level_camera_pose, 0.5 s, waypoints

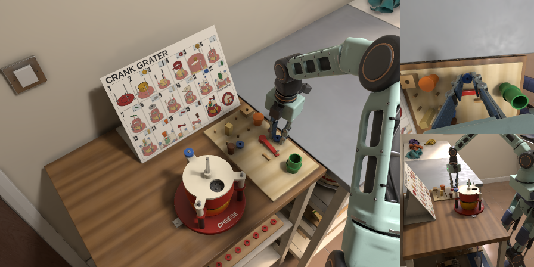R 212 853 689, 1 100 0, 74 0 -68, 25. Base. Camera 889, -4 77 64, 100 5 0
R553713422501600500574500432025 B500500500

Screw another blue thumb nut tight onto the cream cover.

R547698414500600500582500442020
